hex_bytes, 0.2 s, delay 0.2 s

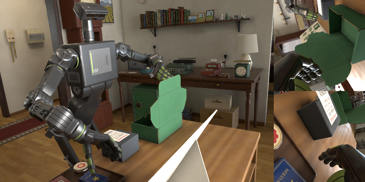R -143 422 678, 33 90 -27, 52 7 85, 90, tips 15 -6 124, 21 100 126, 4 99 125, -13 100 122, -28 100 105. L 171 272 1235, 70 48 -53, 60 0 80, 57, tips 15 -10 124, 21 -83 125, 4 -82 125, -12 -83 122, -27 -85 109. Base. Camera 490, -2 25 97, 100 7 0

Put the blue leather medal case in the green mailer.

89075E7B77F289B8280D1800800800800800800800800800800800800800800800800800800800800800681800800800800800800800800800800800800800800800800800800
